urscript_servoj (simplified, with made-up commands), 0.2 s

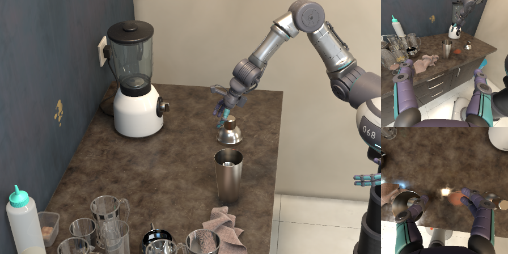R joints 162 25 -17 110 125 25 -39, 350 -374 216, 38 -27 -88, -55 -83 2, 47, tips 0 -29 96, 8 29 97, -8 29 97. L joints 151 78 39 127 -19 -35 26, 291 122 312, 26 -92 -30, -96 -26 -4, 83, tips 0 50 96, 8 -49 97, -8 -49 97. Torso joints 372. Camera 1277 838 1249, -46 -68 -57, -81 58 -3
right: servoj([2.8346, 0.4343, -0.2934, 1.9245, 2.1844, 0.4364, -0.6777])
right: rq_move(110)
right: set_thumb([0.000, -0.029, 0.096])
right: set_index([0.008, 0.029, 0.097])
right: set_middle([-0.008, 0.029, 0.097])
left: servoj([2.6328, 1.3609, 0.6846, 2.2180, -0.3324, -0.6082, 0.4565])
left: rq_move(0)
left: set_thumb([0.000, 0.050, 0.096])
left: set_index([0.008, -0.049, 0.097])
left: set_middle([-0.008, -0.049, 0.097])
set_torso([0.372])

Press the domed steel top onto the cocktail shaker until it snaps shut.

right: servoj([2.8917, 0.3780, -0.5289, 2.0161, 2.1167, 0.2020, -0.6655])
right: rq_move(89)
right: set_thumb([0.000, -0.033, 0.096])
right: set_index([0.008, 0.032, 0.097])
right: set_middle([-0.008, 0.033, 0.097])
left: servoj([2.6344, 1.3596, 0.6853, 2.2170, -0.3319, -0.6089, 0.4584])
